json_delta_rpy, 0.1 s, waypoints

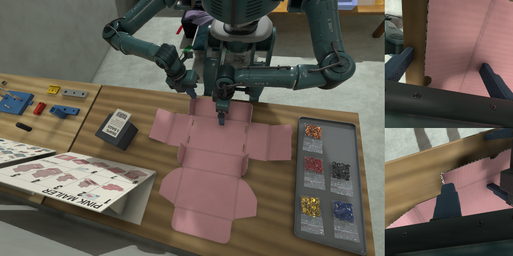R 387 -110 86, -1 27 -96, -1 96 27, 0. L 394 19 13, 2 -1 -100, 100 1 2, 110. Base. Camera 781 97 702, -37 -25 -90, -27 95 -16

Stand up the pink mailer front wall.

{"right": {"position": {"x": 34.2, "y": -0.5, "z": 3.3}, "rotation": {"roll": -0.1, "pitch": -0.5, "yaw": -0.3}}, "left": {"position": {"x": -3.5, "y": 1.4, "z": -14.2}, "rotation": {"roll": 0.2, "pitch": 2.8, "yaw": -0.4}}, "base": {"forward": 0.6, "left": 0.8, "turn_left": 0.0}}
